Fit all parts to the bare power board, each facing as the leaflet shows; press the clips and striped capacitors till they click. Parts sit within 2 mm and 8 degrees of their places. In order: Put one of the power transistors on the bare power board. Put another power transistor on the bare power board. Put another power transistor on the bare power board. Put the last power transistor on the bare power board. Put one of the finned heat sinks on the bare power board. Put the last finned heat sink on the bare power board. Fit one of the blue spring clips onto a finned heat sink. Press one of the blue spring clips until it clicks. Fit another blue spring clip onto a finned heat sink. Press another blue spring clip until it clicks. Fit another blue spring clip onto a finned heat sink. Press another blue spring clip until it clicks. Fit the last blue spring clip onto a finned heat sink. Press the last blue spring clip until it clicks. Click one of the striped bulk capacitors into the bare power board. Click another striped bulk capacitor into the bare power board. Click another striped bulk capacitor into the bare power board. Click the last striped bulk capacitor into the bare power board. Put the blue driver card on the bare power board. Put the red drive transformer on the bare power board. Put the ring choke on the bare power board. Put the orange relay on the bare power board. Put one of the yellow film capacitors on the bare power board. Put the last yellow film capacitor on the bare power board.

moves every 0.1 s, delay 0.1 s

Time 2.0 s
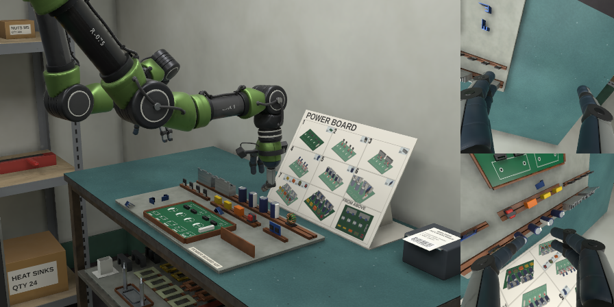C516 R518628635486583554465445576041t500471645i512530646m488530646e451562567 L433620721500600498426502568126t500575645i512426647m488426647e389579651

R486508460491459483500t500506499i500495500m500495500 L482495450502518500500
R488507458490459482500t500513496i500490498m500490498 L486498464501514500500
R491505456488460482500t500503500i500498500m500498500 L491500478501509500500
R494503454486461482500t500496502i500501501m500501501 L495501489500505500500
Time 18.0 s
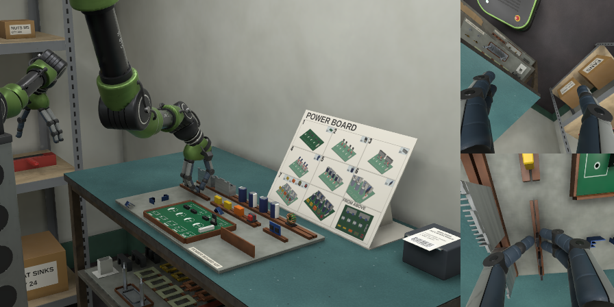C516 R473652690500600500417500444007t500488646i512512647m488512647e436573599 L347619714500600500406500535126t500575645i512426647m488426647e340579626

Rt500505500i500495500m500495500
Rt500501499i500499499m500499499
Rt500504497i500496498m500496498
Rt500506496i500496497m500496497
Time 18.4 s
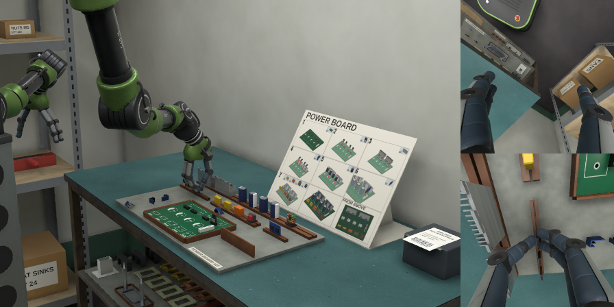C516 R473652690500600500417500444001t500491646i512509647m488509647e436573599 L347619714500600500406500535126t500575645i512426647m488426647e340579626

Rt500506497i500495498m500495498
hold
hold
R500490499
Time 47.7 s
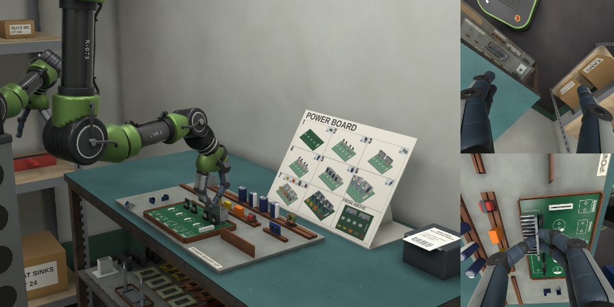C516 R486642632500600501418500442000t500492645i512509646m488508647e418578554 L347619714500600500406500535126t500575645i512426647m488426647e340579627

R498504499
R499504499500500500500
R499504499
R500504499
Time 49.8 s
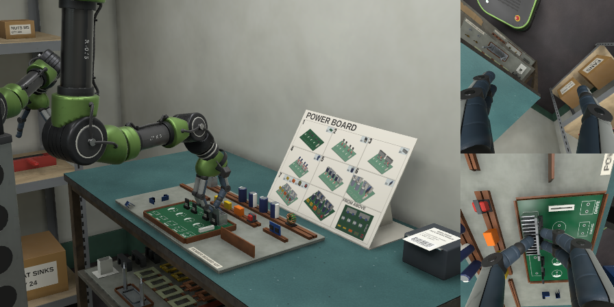C516 R485645631499600501419500441010t500486645i512513646m488513647e417578554 L347619714500600500406500535126t500575645i512426647m488426647e340579627

R499474508i500501500
R498471519
R496475537
R494482555i500501501
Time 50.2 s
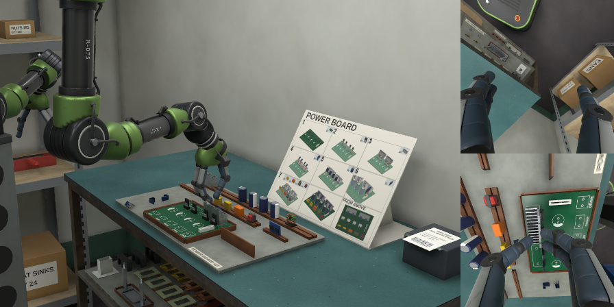C516 R485637634500600501419500441012t500485645i512513646m488514647e418578554 L347619714500600500406500535126t500575645i512426647m488426647e340579627

R492491572
R491497583500501500500
R490500588
R490501590
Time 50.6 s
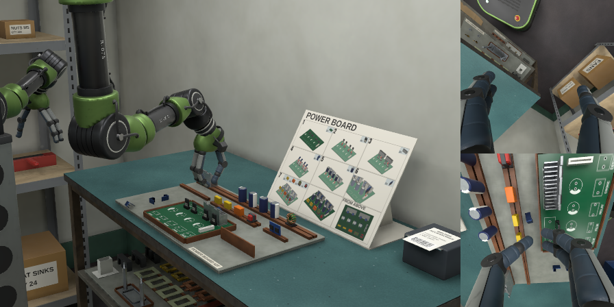C516 R483635656500600501419500442013t500485645i512514647m488515647e427579567 L347619714500600500406500535126t500575645i512426647m488426647e340579627

R489501591
R490502590
R490502585500501499500
R491502578
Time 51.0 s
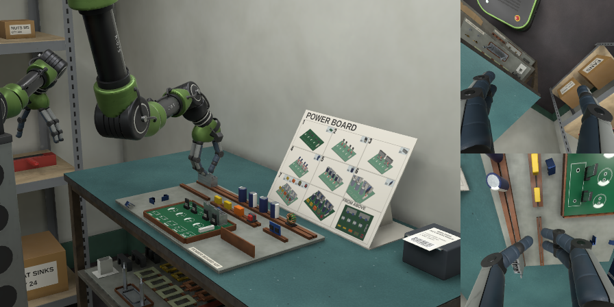C516 R480636685500600500419500442013t500485645i512514647m488515647e436576590 L347619714500600500406500535126t500575645i512426647m488426647e340579627

R492503565
R494504552
R496508534
R497509520
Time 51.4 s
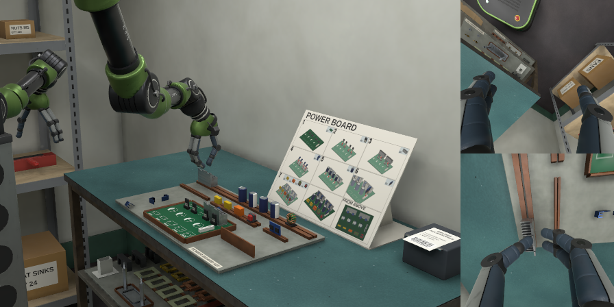C516 R477638706500600499418500443013t500485645i512514647m488515647e440566612 L347619715500600500406500535126t500575645i512426647m488426647e340579626

R499508509
hold
hold
hold
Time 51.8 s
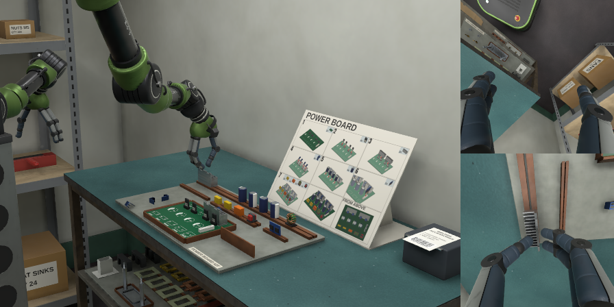C516 R477640710500600500418500443013t500485645i512514647m488515647e441561619 L347619714500600500406500535126t500575645i512426647m488426647e340579626

hold
R500504498
R500508497
R500511497
R501512497
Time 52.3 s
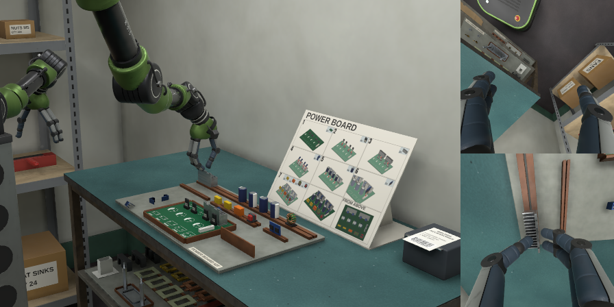C516 R477642710501600500418500443013t500485645i512514647m488515647e441561619 L347619714500600500406500535126t500575645i512426647m488426647e340579626

R501510497
R500509498
hold
R500503499
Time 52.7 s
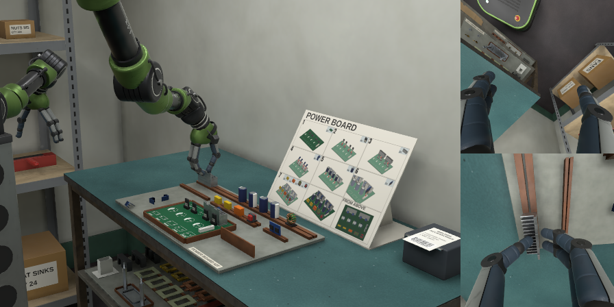C516 R477645709500600500418500443013t500485645i512514647m488515647e441560620 L347619714500600500406500535126t500575645i512426647m488426647e340579626

hold
Rt500504500i500495500m500495500
Rt500505500i500494500m500494500
Rt500505500m500494500
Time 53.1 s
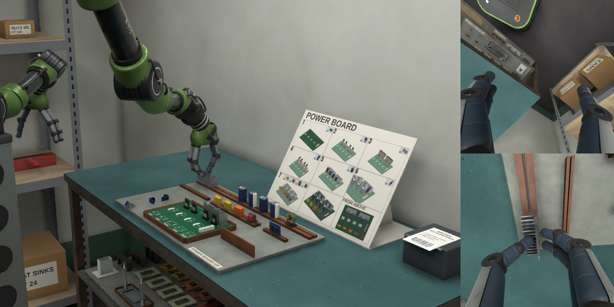C516 R477646710501600500418501443009t500486646i512513647m488513647e441560621 L347619714500600500406500535126t500575645i512426647m488426647e340579626

Rt500505500i500494500m500494500
Rt500505500i500499499m500494499
Rt500503500m500499499
Rt500504498i500495498m500495498
Rt500509495i500491496m500491495
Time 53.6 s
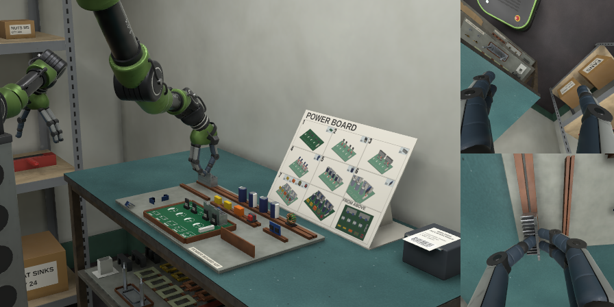C516 R477646709501600500418501443001t500491646i512510647m488509648e441560621 L347619714500600500406500535126t500575645i512426647m488426647e340579626

Rt500512493i500488495m500488494
hold
Ri500490496m500489495
R500497498t500511495m500490496
R500490498
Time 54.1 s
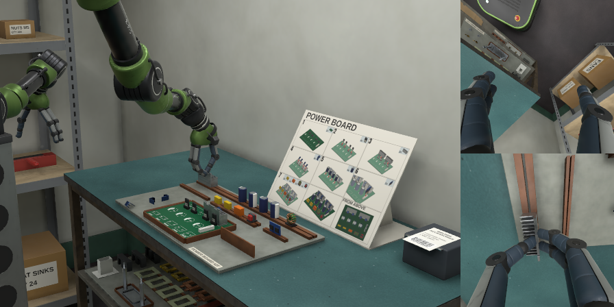C516 R477646709501600500418500443000t500492645i512508646m488507646e441560621 L347619715500600500406500535126t500575645i512426647m488426647e340579626

R500482497
R499475490
R498472479
R496477461
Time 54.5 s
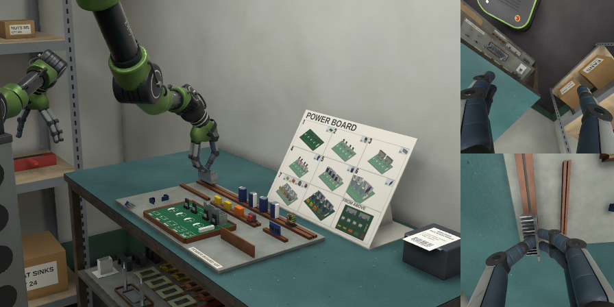C516 R477642709501600500418501443000t500492645i512508646m488508647e441562618 L347619715500600500406500535126t500575645i512426647m488426647e340579626

R494483444
R492492429
R491498419
R491501415500500500500
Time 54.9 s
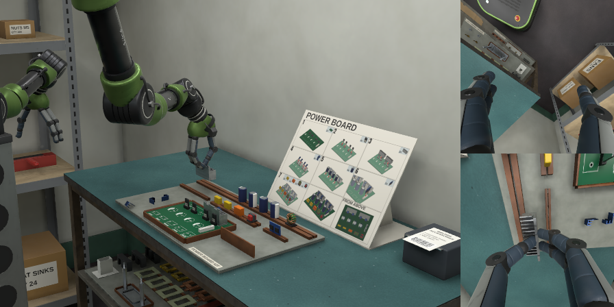C516 R476636695501600500418501443000t500492645i512508646m488508647e437572601 L347619714500600500406500535126t500575645i512426647m488426647e340579626

R491503415
R491504421
R492505430
R494506444
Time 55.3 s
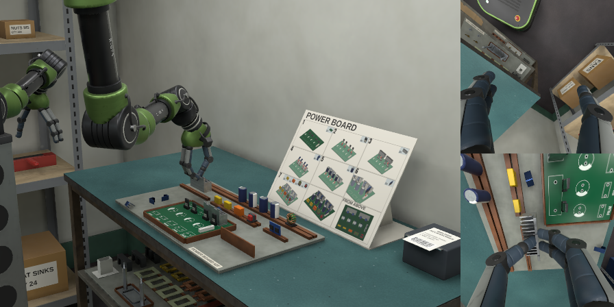C516 R473637669501600501418501443000t500492645i512508646m488508647e430579576 L347619714500600500406500535126t500575645i512426647m488426647e340579626

R495508457
R497511473
R498513485
R499510494
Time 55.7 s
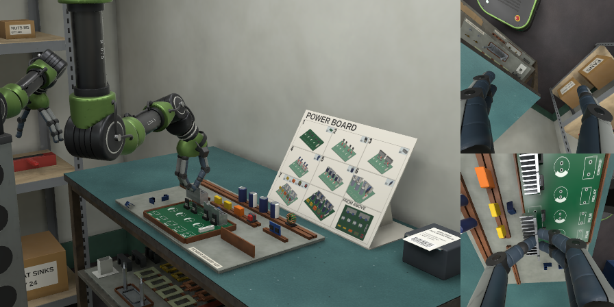C516 R471639653501600501418501443000t500492645i512508646m488508647e426579562 L347619714500600500406500535126t500575645i512426647m488426647e340579627

hold
hold
hold
hold
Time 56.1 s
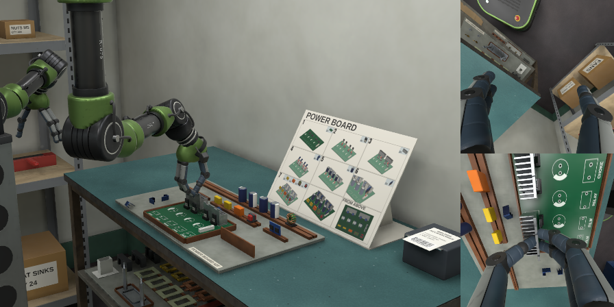C516 R471642652501600500418501443000t500492645i512508646m488508647e425579562 L347619714500600500406500535126t500575645i512426647m488426647e340579627

R499500498
R498501498
hold
R497502498499500500500
R498502498
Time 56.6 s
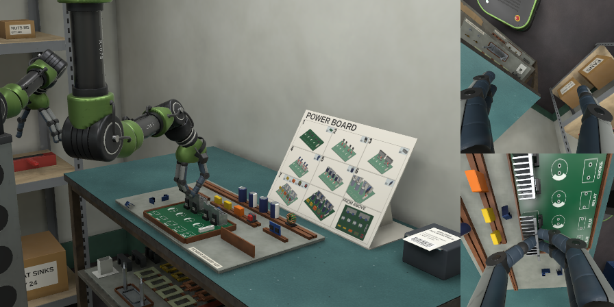C516 R471642652501600500418501443000t500492645i512508646m488508647e425579561 L347619714500600500406500535126t500575645i512426647m488426647e340579627

R498504499
R499504499
R499505499
R500505499
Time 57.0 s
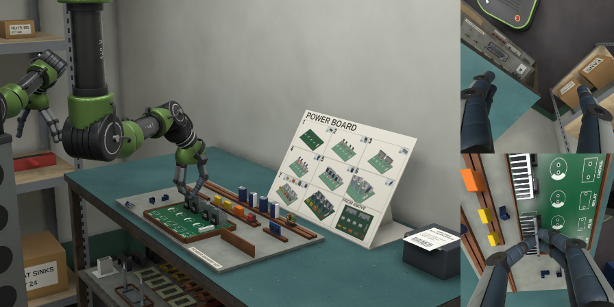C516 R471644652501600499418500443000t500492645i512508646m488508647e425579561 L347619714500600500406500535126t500575645i512426647m488426647e340579627

R500505499
R500504499
hold
hold
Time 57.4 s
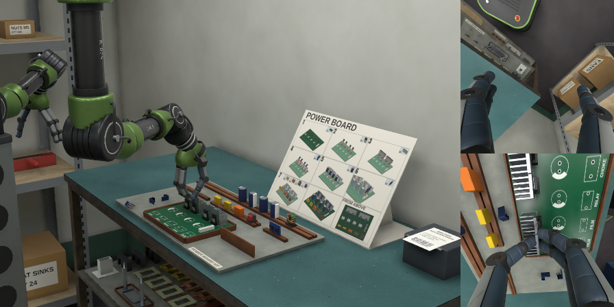C516 R471645652501600499418500443000t500492645i512508646m488508647e425579562 L347619714500600500406500535126t500575645i512426647m488426647e340579627

hold
Rt500506498i500495499m500494498
R500500499t500499500i500499500m500499500
Rt500498500i500501500m500501500
Rt500497500i500503500m500503500
Rt500497500i500504500m500504500
Rt500497500
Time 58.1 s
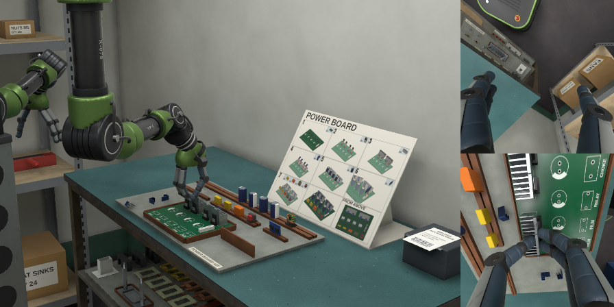C516 R471645652501600499418500443002t500490645i512509647m488509647e425579562 L347619714500600500406500535126t500575645i512426647m488426647e340579627

Rt500496501
hold
R499498499
R499491499t500497500
R499483499t500497500
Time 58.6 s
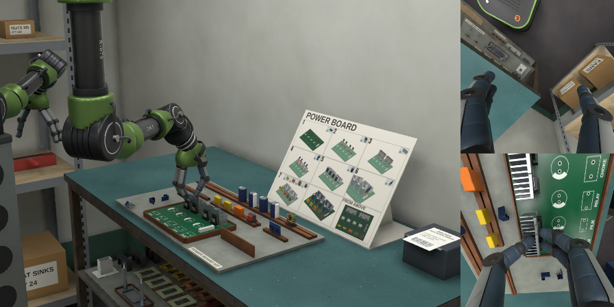C516 R471645652501600499418500443008t500487645i512512647m488512647e425579562 L347619714500600500406500535126t500575645i512426647m488426647e340579627

R500478499t500499500i500501500m500502500
R500478498
R499484498
Ri500501500
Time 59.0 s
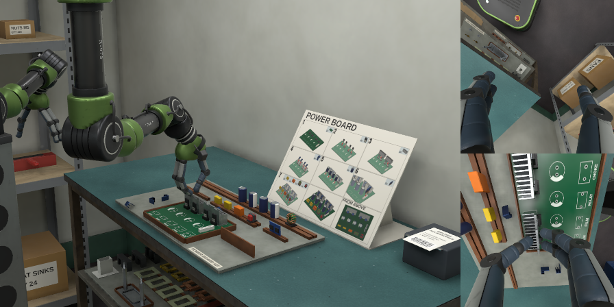C516 R471640652501600500418500443011t500485645i512513647m488513647e425579561 L347619714500600500406500535126t500575645i512426647m488426647e340579627

hold
hold
hold
Rt500497502i500503501m500503501
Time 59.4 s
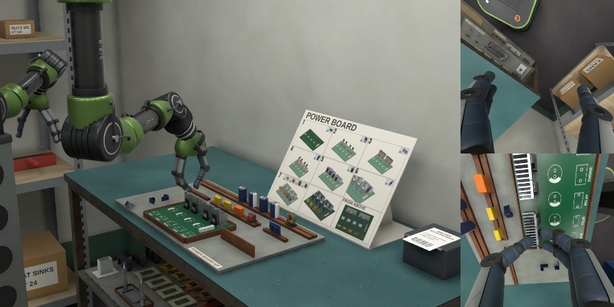C516 R470638651501600499418500443012t500485645i512514647m488514647e425579561 L347619714500600500406500535126t500575645i512426647m488426647e340579627

Rt500483505i500517504m500517504
Rt500465505i500536504m500538504
Rt500452501i500546502m500544502
Rt500456496i500540497m500543496
Ri500529495m500529495
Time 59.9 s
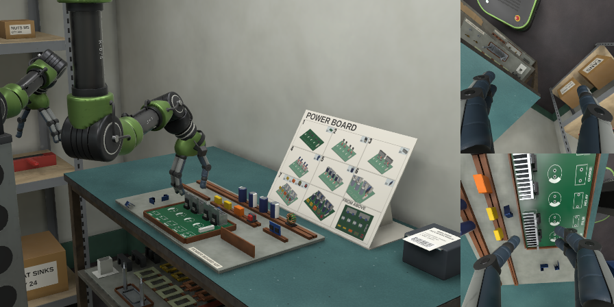C516 R470637651501600499418500443074t500454651i512544652m488545652e425579561 L347619714500600500406500535126t500575645i512426647m488426647e340579627

Rt500486496i500516495m500516495
hold
Ri500504499m500502499
R498500500t500504500i500496500m500496500
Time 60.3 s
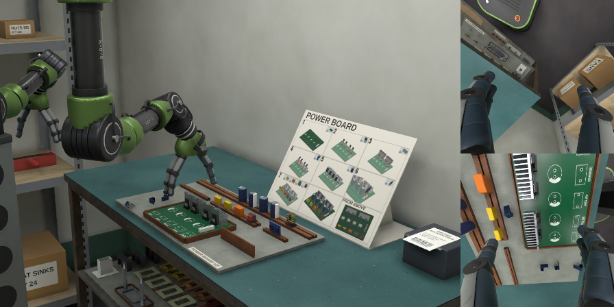C516 R470638651501600499418500443126t500425646i512572647m488573647e425579561 L347619714500600500406500535126t500575645i512426647m488426647e340579627

R493501502t500505500m500495500
R486503504t500509500i500492500m500492500
R479506506t500503501i500498501m500498501
R470508508501500500500t500501500i500499500m500498500
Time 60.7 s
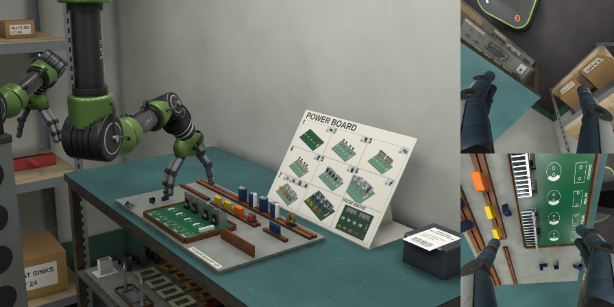C516 R469638652501600499418500443120t500431646i512568647m488568647e425579561 L347619714500600500406500535126t500575645i512426647m488426647e340579627

R463510510t500508499i500491499m500491499
R455512512501501500500t500510499i500490499m500490499
R449514514t500510499i500490499m500490499
R445515515t500511500i500489500m500489500
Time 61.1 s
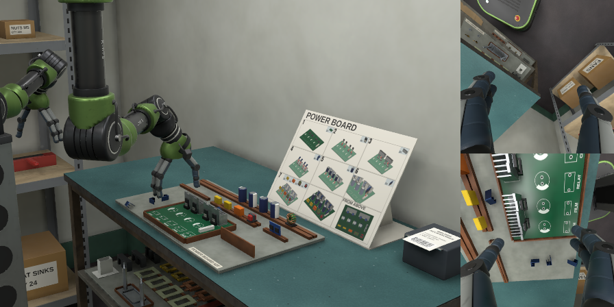C516 R458641655501600500418501443104t500439646i512559647m488559647e426579561 L347619714500600500406500535126t500575645i512426647m488426647e340579627

R444515516500501501500t500512500i500489500m500489500
R446515515t500512499i500488498m500488498
R450514514500501501500t500511495i500489495m500490495
R455513513t500504500i500496500m500496500
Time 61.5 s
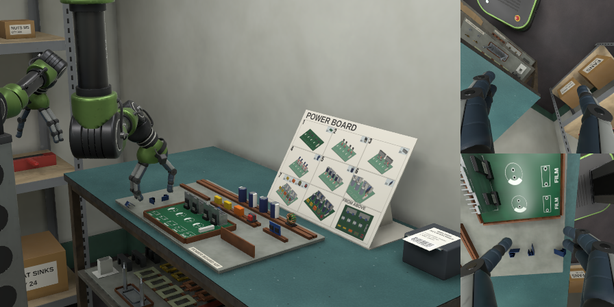C516 R441646660501600500417501444078t500452645i512547646m488547646e427579565 L347619714500600500406500535126t500575645i512426647m488426647e340579627

R461513510t500503497i500497496m500497496
R468512509t500510487i500490487m500490487
R475511506t500512485i500488486m500488486
R483510504t500511489i500489490m500489490
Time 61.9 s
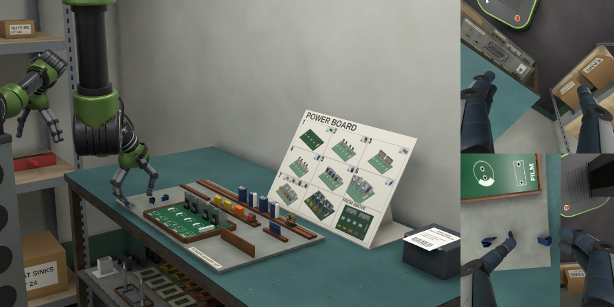C516 R428650664501600500417501445061t500460641i512538641m488538640e426579570 L347619714500600500406500535126t500575645i512426647m488426647e340579627

R490510501t500510496i500491497m500491497
R496509500t500502498i500499499m500499499
Rt500506498i500496499m500496499
Rt500501500i500499500m500499500
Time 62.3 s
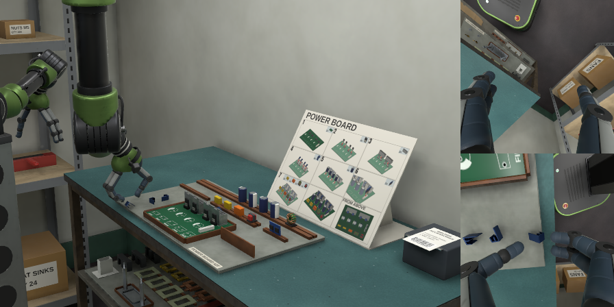C516 R424654665501600500417500445036t500473630i512526631m488526631e425579573 L347619715500600500406500535126t500575645i512426647m488426647e340579627

Rt500505499i500496499m500496499
Rt500502501i500498500m500497500
Rt500502499i500498499
Rt500499501i500500501m500500501
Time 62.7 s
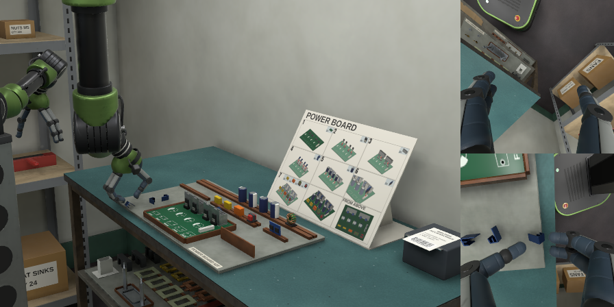C516 R424654666500600500417500445031t500476629i512524630m488524630e425579573 L347619714500600500406500535126t500575645i512426647m488426647e340579627

R500502499t500500501i500499501m500500501
R500508498
R500512498501499500500
R500514498
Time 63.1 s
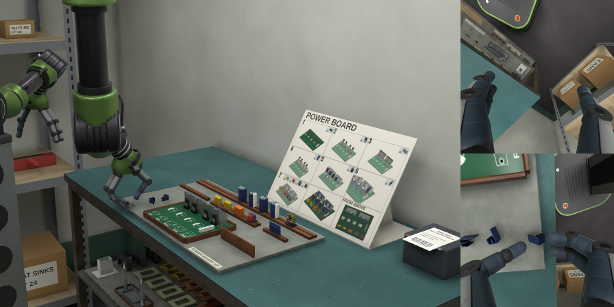C516 R424656665500600500417500444030t500476630i512523631m488523631e425579573 L347619714500600500406500535126t500575645i512426647m488426647e340579627

R500511499
R500507499
hold
hold
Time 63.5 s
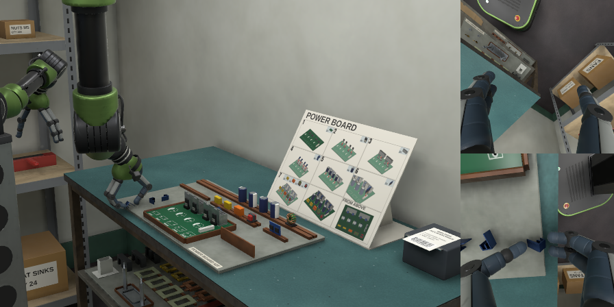C516 R424659666500600501417501444029t500476630i512523631m488523631e425579574 L347619714500600500406500535126t500575645i512426647m488426647e340579627

Rt500505500i500495500m500494500
hold
Rt500505500i500495500
Rt500505500i500494500m500494500
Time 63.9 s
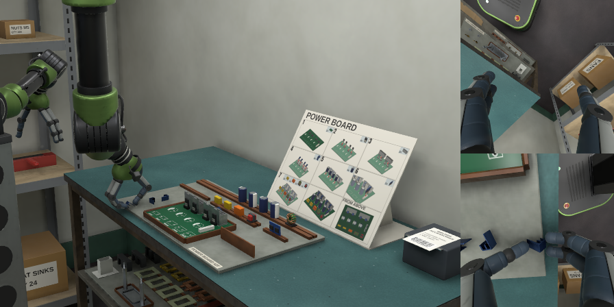C516 R424659666500600501417501444021t500480630i512519631m488519631e425579574 L347619714500600500406500535126t500575645i512426647m488426647e340579627

Rt500502499i500498499m500498499
Rt500503498i500497498m500497498
Rm500499498
Rt500504499i500497499m500498499
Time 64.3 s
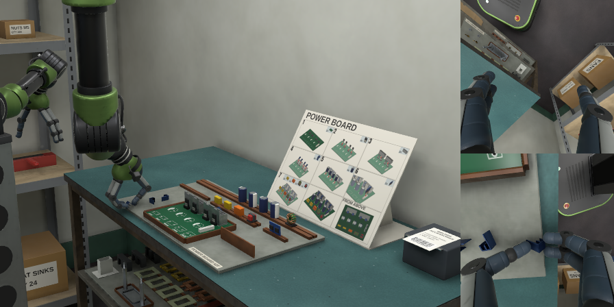C516 R424659665500600501417501444017t500482629i512517630m488516630e425579574 L347619714500600500406500535126t500575645i512426647m488426647e340579627

Rt500504499
hold
hold
hold
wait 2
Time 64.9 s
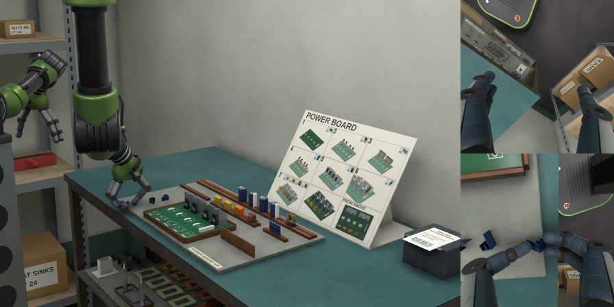C516 R424659665500600501417501444016t500483629i512517631m488516630e425579574 L347619714500600500406500535126t500575645i512426647m488426647e340579627

R500493499500501500500
R500487498500502500500
R502483498501508498500
R504483497503516497500
R509484497505526495500
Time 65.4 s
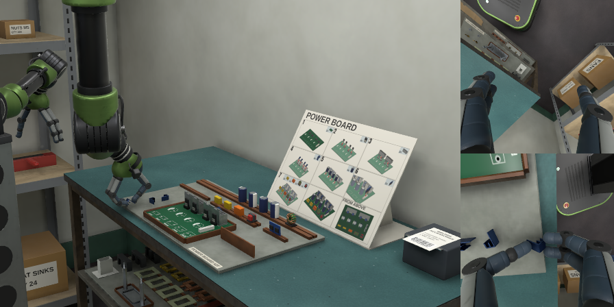C516 R424656665501600501416501446016t500483629i512517631m488516630e425579573 L347619714500600500406500535126t500575645i512426647m488426647e340579627

R514484496507534494500
R518486495509540493500
R520487494510543493500
R521489493512545493500
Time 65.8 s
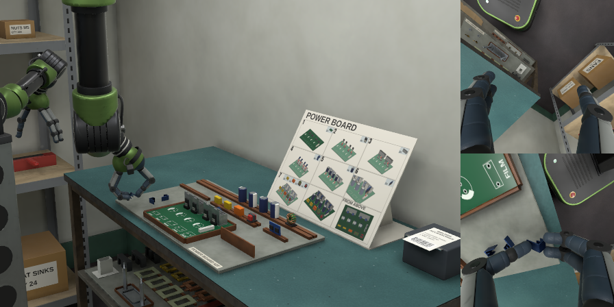C516 R428652665507600506403509476016t500483629i512517631m488516630e425579574 L347619714500600500406500535126t500575645i512426647m488426647e340579627

R521490493513545494500
R521491493515545495500
R521492494516545496500
R521493493517545497500
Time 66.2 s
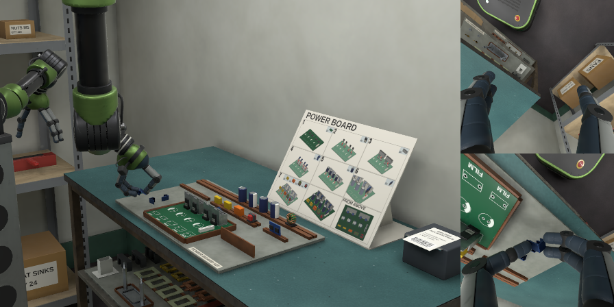C516 R435649663518597514404514525016t500483629i512517631m488516630e424579577 L347619714500600500406500535126t500575645i512426647m488426647e340579627

R521493493518544498500
R521493493520543498500
R520494494521543499500
R520494493522542500500
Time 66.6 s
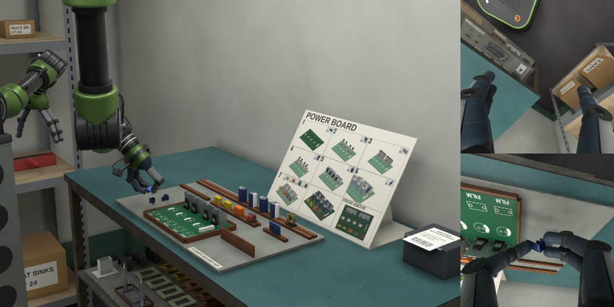C516 R442646661529593521428507569016t500483629i512517631m488516630e425579578 L347619714500600500406500535126t500575645i512426647m488426647e340579627

R520494493523542501500
R521494493524541502500
R521494493526540503500
R521494494527539504500
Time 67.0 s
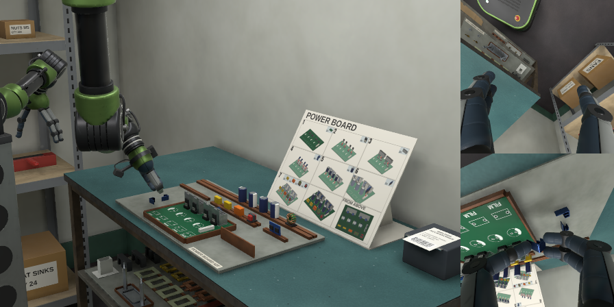C516 R448645660540587528466486593016t500483629i512517631m488516630e426579576 L347619714500600500406500535126t500575645i512426647m488426647e340579627

R521494493528538505500
R522494493529538505500
R523494492530537506500t500504498m500499501
R523494493532535506500
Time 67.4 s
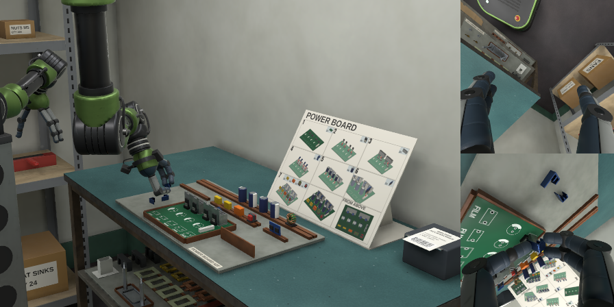C516 R455643658549580534506458590016t500483629i512517631m488516630e427579570 L347619714500600500406500535126t500575645i512426647m488426647e340579627

R523495492532533507500
R522495493530530507500
R521497493527526506500
R517500495522520505500
